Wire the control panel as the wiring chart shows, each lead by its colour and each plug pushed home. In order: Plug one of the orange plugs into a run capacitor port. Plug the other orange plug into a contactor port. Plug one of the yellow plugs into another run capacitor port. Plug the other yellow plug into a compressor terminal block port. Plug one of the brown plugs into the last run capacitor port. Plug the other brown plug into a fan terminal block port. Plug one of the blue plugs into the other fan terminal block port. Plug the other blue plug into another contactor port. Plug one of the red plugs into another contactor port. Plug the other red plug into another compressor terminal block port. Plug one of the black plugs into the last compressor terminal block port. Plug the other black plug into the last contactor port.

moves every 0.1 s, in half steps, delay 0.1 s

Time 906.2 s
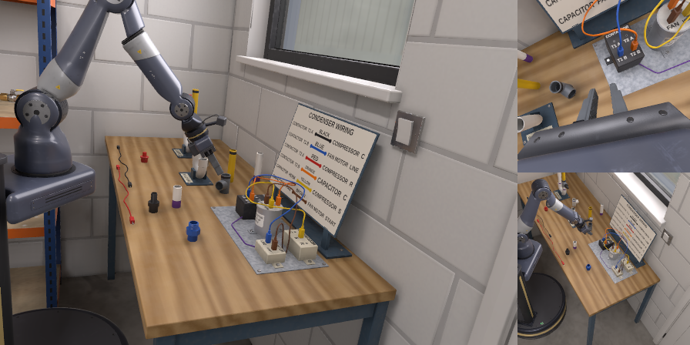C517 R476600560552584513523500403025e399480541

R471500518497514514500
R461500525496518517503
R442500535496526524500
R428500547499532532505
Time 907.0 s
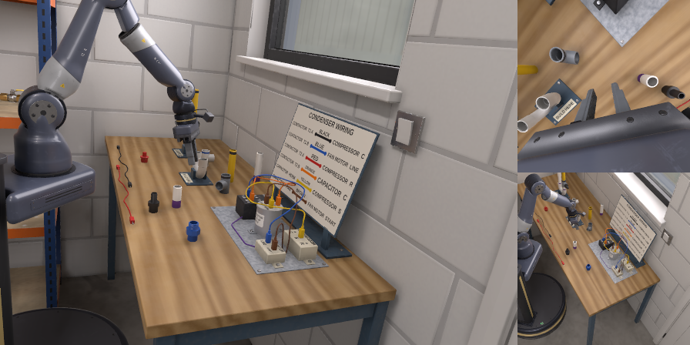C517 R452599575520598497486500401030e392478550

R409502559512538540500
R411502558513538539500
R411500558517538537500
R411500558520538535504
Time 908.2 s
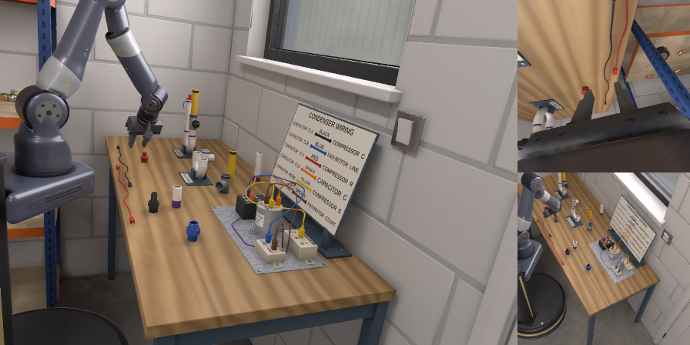C517 R395601613466579551417500445039e387478559

R454516532522524512500
R458520527520522509500
R461530525517518508500
R463538524513514506500
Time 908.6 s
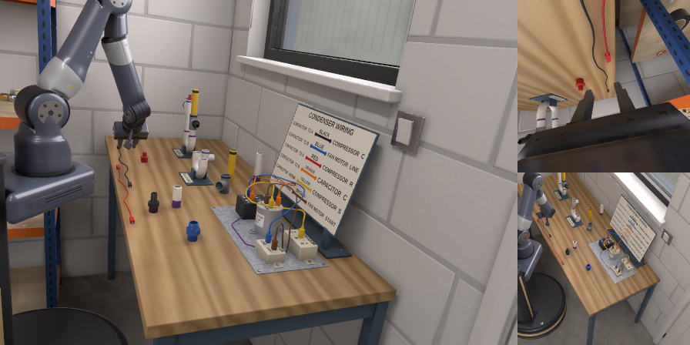C517 R386605618470570565409500458039e389481564

R466546522509512503500
R466550522507508503500
R477546515504504502500
R487538509503502501500
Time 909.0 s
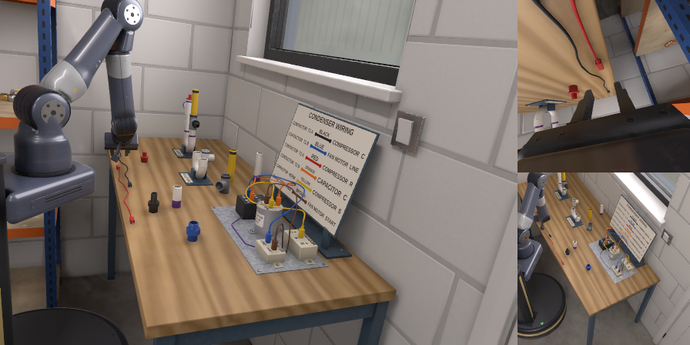C517 R379616623473565571407500464039e394493581

R493528504
R498516501
R499508498
hold
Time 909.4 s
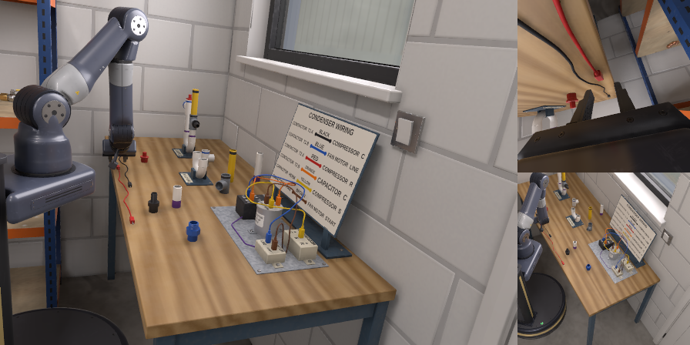C517 R378620624473564572406500465039e396498585

hold
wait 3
R502498496
hold
R502500499
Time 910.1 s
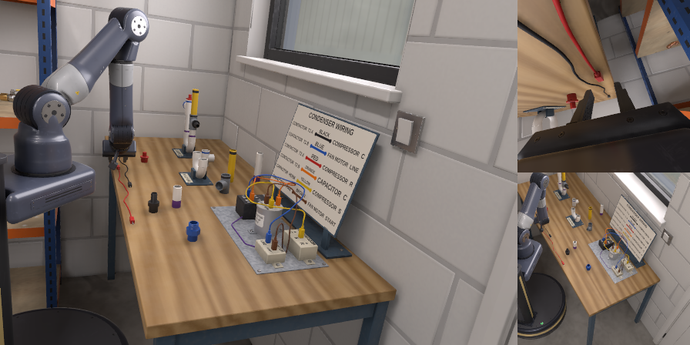C517 R378620624473564572406500465039e396498585

R500500500
hold
R499500498500500500494
R501506497
R502514496500498500484
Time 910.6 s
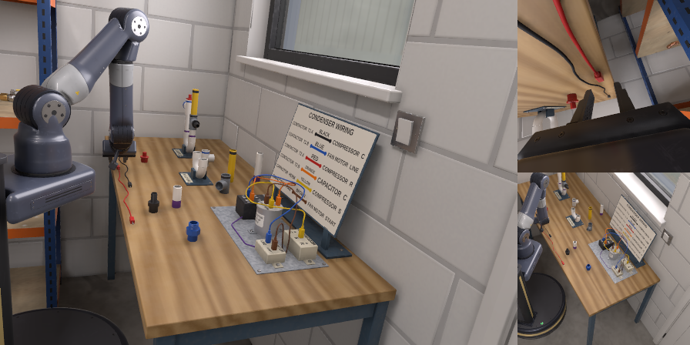C517 R378621624473564572406500465034e396498585

R504524495
R504530495500496500500
R502522496
R501512497500500500477
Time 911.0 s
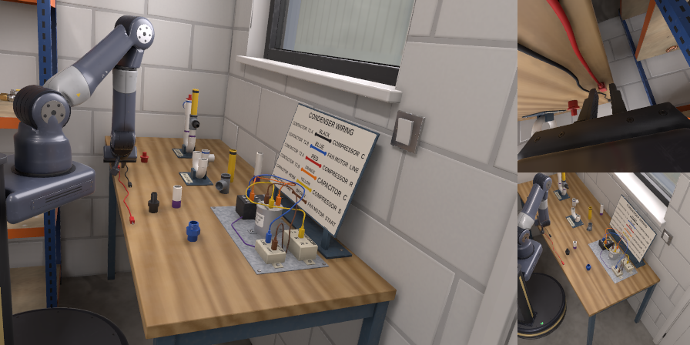C517 R379626623471564571407500463023e400503588

R499504498
hold
hold
R504502502
R504492502
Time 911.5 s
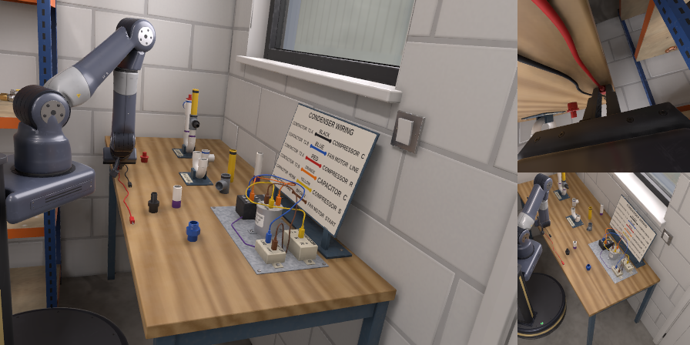C517 R378627623471564571407500463011e401505588

R504476502
R504450507500498500500
R508430516497498499500
R514418525496496498500
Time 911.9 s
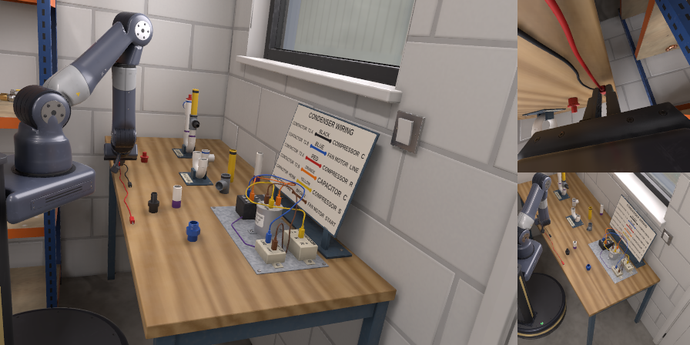C517 R379621624471564571407500463011e398499585

R516416528493494497500
R517422527493492497500
R517428527492490495500
R515436526490490495500
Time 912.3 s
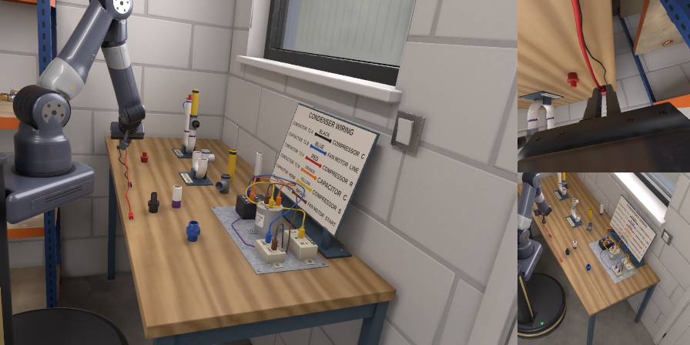C517 R383602630469569566409500458011e383481569

R516436528487488494500
R516432528487486494500
R517428530486486493500
R520416535483484489500
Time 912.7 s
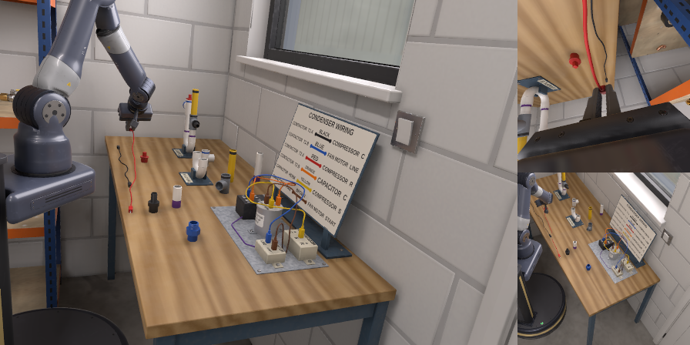C517 R387588637467576556414500449011e376475561

R522408538483482489500
R526408536482482488500
R525414531482482488500
R524422522486484490500
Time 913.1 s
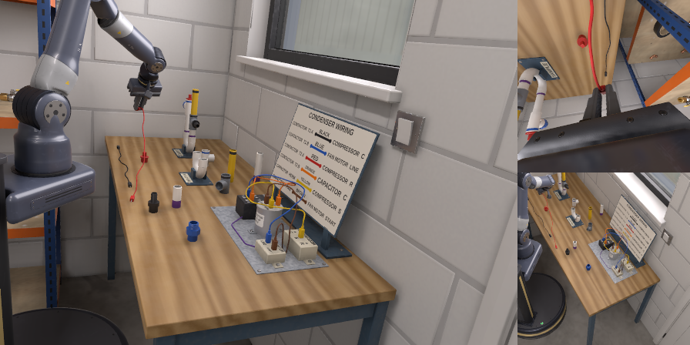C517 R391571644467584543421500439011e373474559

R528428513489486490500
R533436500489486490500
R537446490489488490500
R539458479492488491500
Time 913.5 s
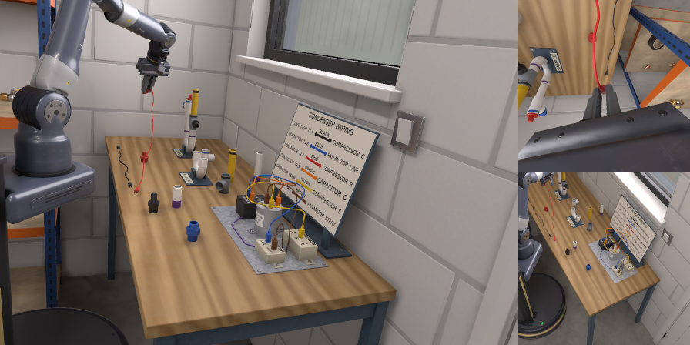C517 R397555647470590531428500431011e373474560

R539466468492488491500
R544472457491488489500
R549476447490486488500
R558482431489484486500
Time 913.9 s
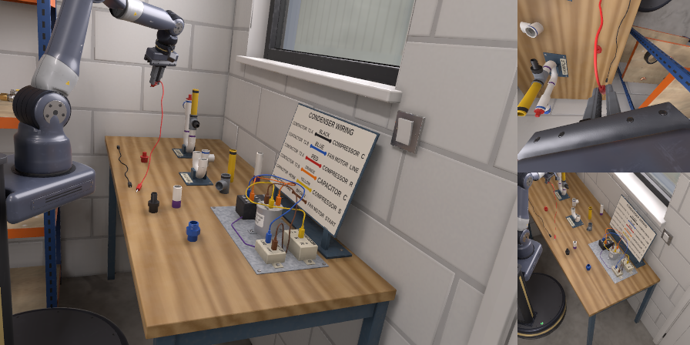C517 R406547641474594523435500424011e375474559

R564484418486482483500
R572484408487480480500
R576484403486478478500
R577484402486476478500
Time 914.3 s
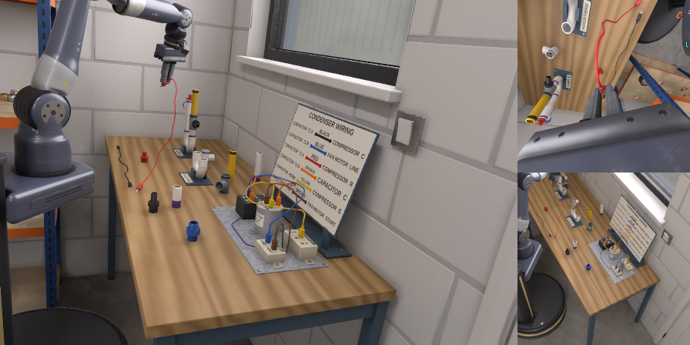C517 R422543622485598510447501415011e375473553

R576484403488476477500
R576484403488478474500
R575484406489478476500
R569488412490480478500
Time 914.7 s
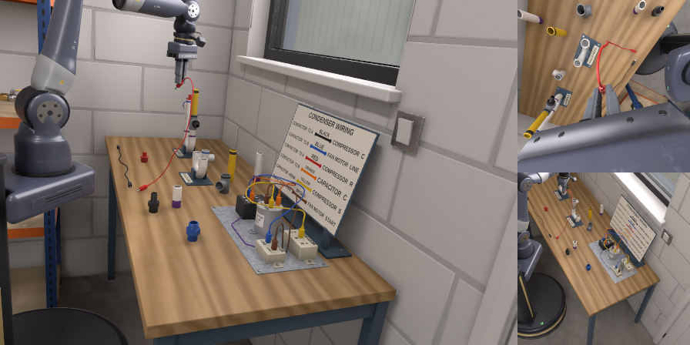C517 R438540602501600500462501407011e373471546

R567494419491482479500
R566502426493482478500
R567510430494482480500
R562520438495482482500
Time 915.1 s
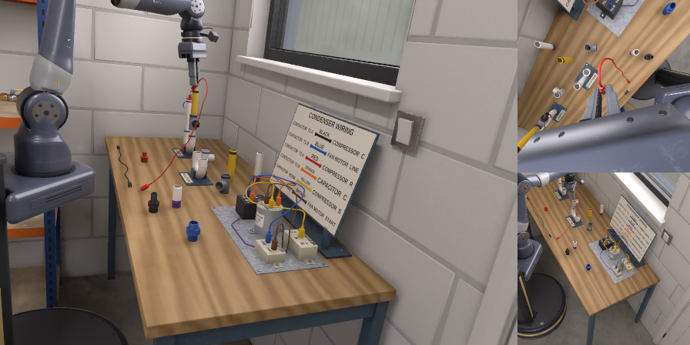C517 R451539586514599496475500403011e372470542

R559528447497484481500
R558536453497486481500
R557542456498484482500
R561554458497482481500
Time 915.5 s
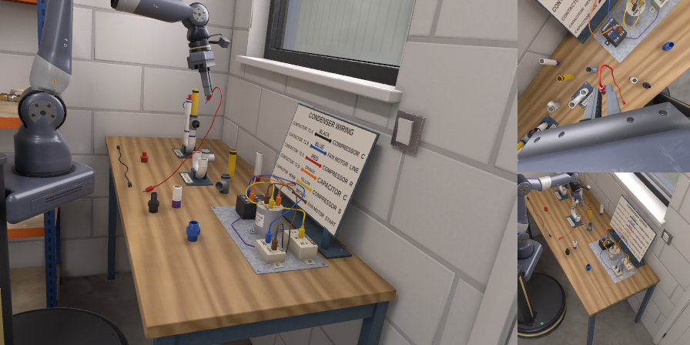C517 R464545574528596496487500401011e373470540

R567566456498482478500
R573576455499480477500
R577578453501478476500
R578582452501478473500
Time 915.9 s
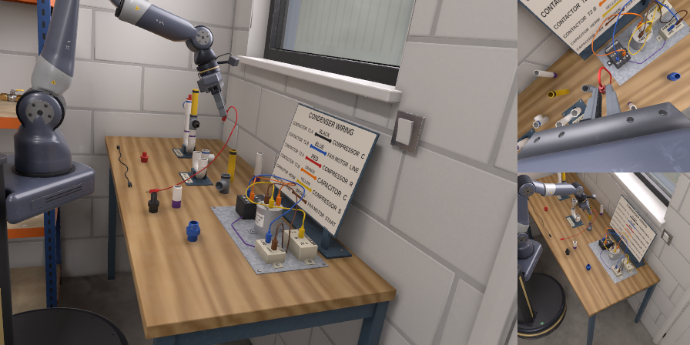C517 R478559565542591500501500400011e380472539

R575578454503478475500
R567572456502482477500
R560564461502486482500
R553556468503490486500
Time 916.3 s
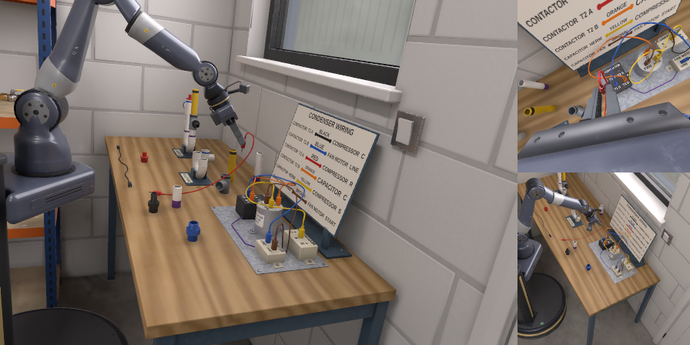C517 R495576555557582509517500401011e394477538

R551556469503492491500
R549556473501494494500
R550560475500496496500
R539560487
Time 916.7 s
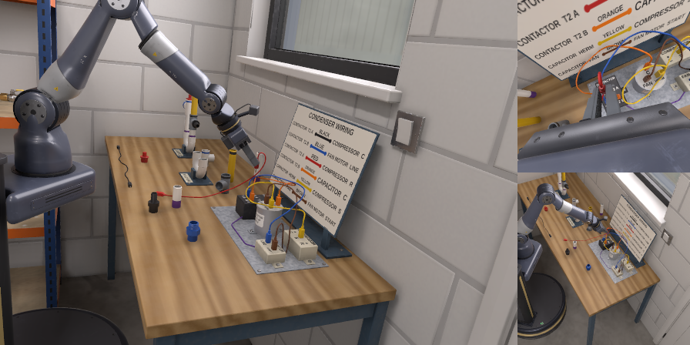C517 R507590547562577515523500403011e411487535

R527556497501498497500
R516548502
R507540500
R501526502
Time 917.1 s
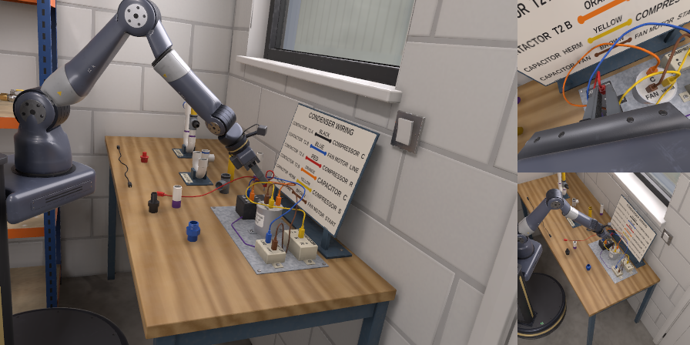C517 R513601546563576516524500403011e419493534

R498516501
hold
hold
hold
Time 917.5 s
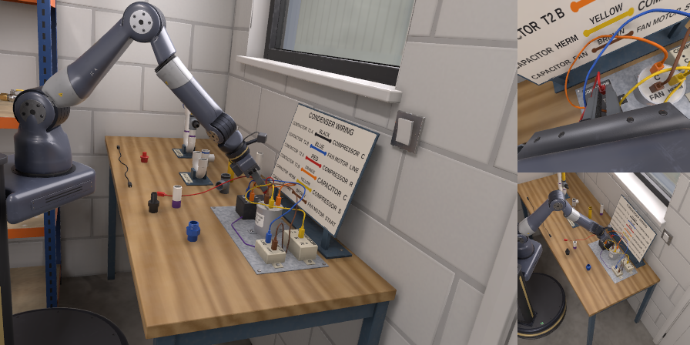C517 R513605546563576516524500403011e421495535

hold
R498500501
R497500502
R497498502
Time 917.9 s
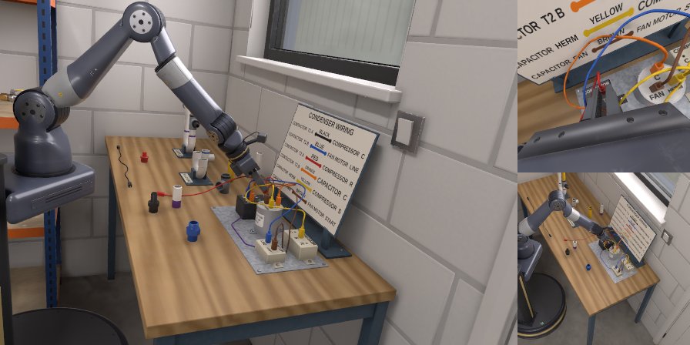C517 R513605546563576516524500403011e421495535

hold
hold
hold
hold
R497504499
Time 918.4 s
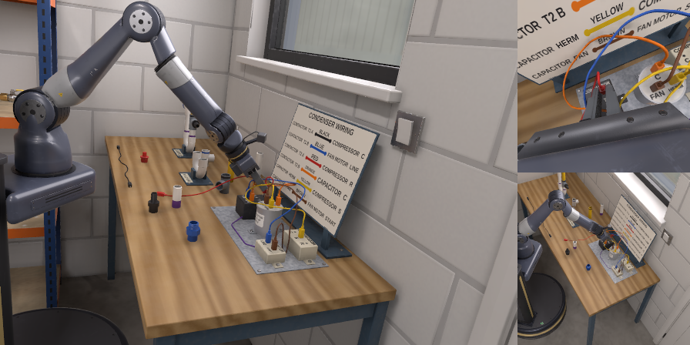C517 R513605547563576516524500403011e421495535

R497510499
R499514498
R499516498
R497516499
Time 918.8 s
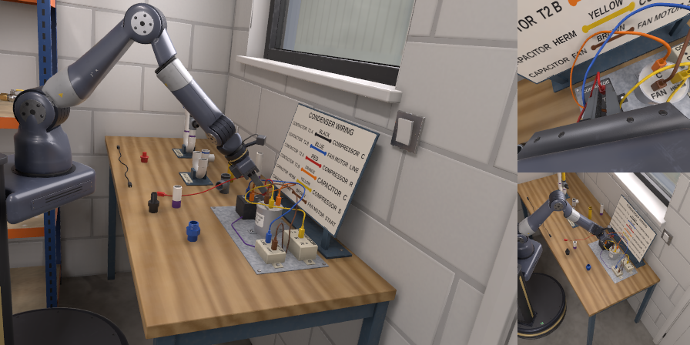C517 R513607546563576516524500403011e422496535

R498512501
hold
hold
R497510499
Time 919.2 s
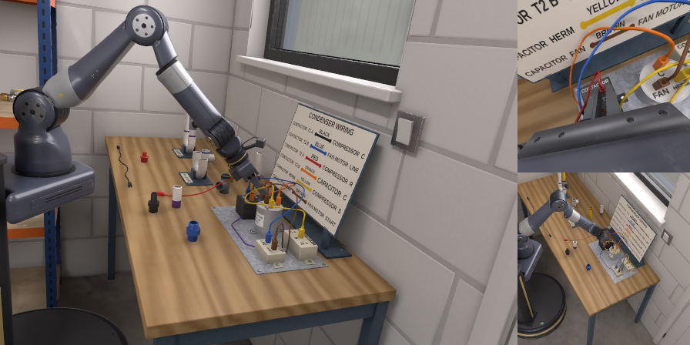C517 R513609546563576516524500403011e423497535

R497516499
R497524499
R497526499
R497530499
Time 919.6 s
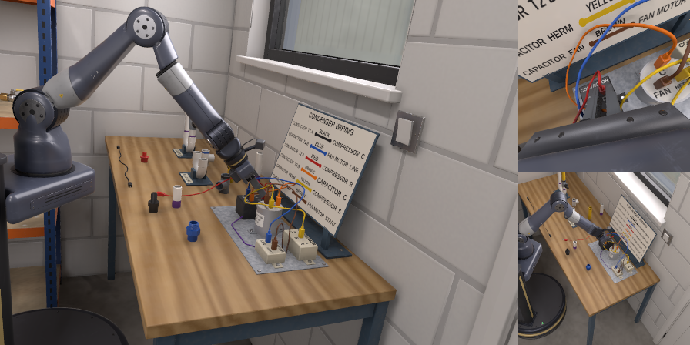C517 R513610546563576516524500403011e424498535

R498532501
R497526499
hold
R497518499
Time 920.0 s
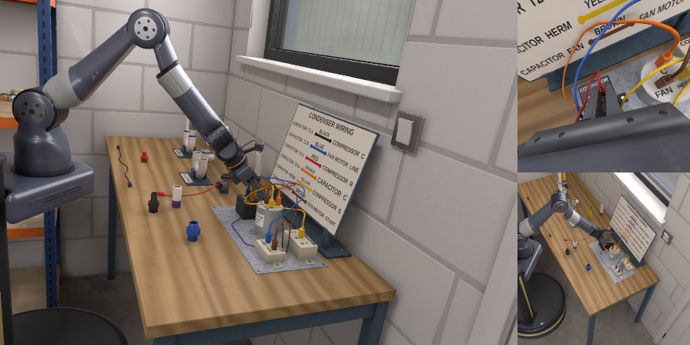C517 R513611546564575516524500403011e424499535

R497512499
R497504499
R497498499
R497496499
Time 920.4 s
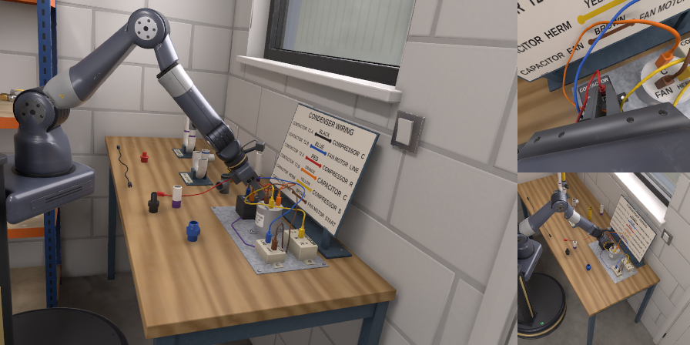C517 R513611546563576516524500403011e424499535

hold
hold
R497496499500502500511
hold
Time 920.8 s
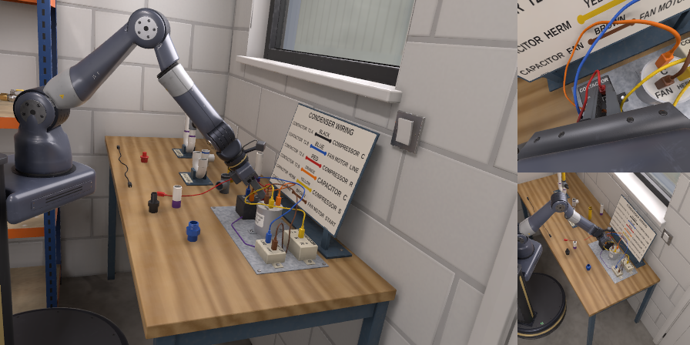C517 R513611546563576516524500403011e424499535

hold
hold
R497498499
R493490500
R486480497
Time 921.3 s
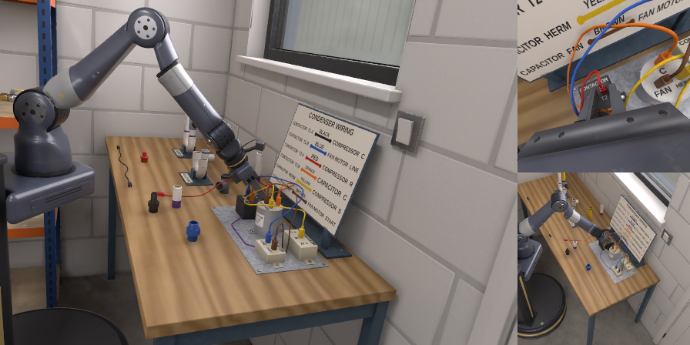C517 R512611546563577515523500403022e424498535

R475470497
R461464499
R452468503498498501500
R449480507499498503500
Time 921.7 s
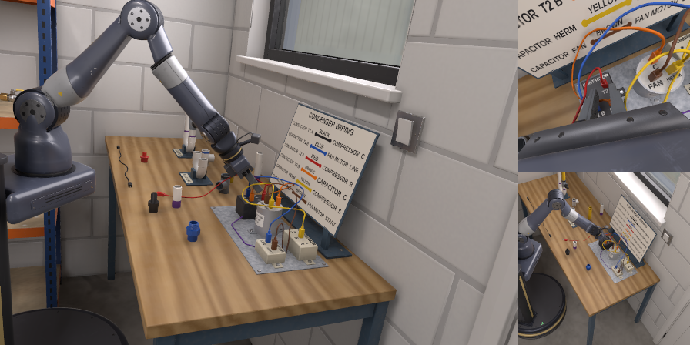C517 R507605546563576515523500403022e418493535

R456490509499500506500
R463494510498500508503
R474496507499500510500
R476500506499500513500
